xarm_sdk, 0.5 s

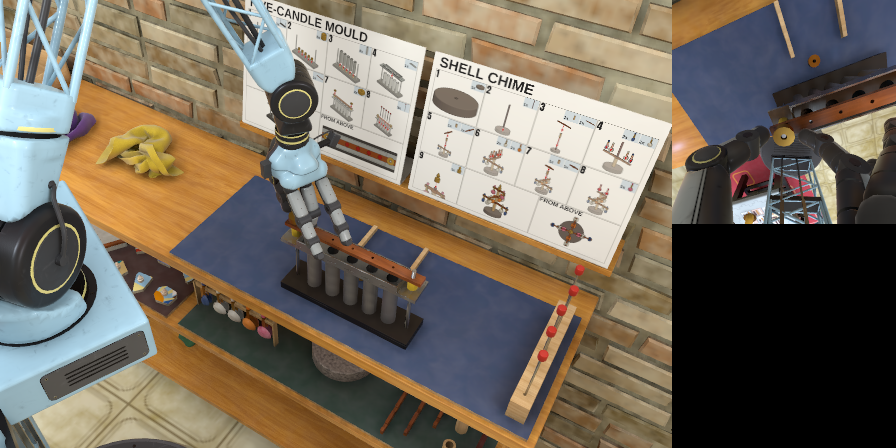R 552 98 207, 1 0 -100, 0 -100 0, 38, tips 0 -32 175, 30 125 157, 0 30 178, -30 122 159. Camera 79 -702 1078, 42 58 -70, 82 -57 1
arm.set_servo_cartesian([552.1, 97.8, 206.8, 179.9, -0.5, 0.0])
arm.set_gripper_position(212)
arm.move_thumb(0.0, -31.6, 175.3)
arm.move_index(30.3, 124.6, 156.8)
arm.move_middle(0.0, 29.6, 177.8)
arm.move_ring(-30.3, 122.2, 159.2)

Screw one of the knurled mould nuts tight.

arm.set_servo_cartesian([552.0, 97.7, 206.9, 180.0, -0.5, -0.3])
arm.set_gripper_position(94)
arm.move_thumb(0.0, -19.6, 175.2)
arm.move_index(30.3, 124.4, 157.3)
arm.move_middle(0.0, 17.1, 177.8)
arm.move_ring(-30.3, 124.2, 157.3)
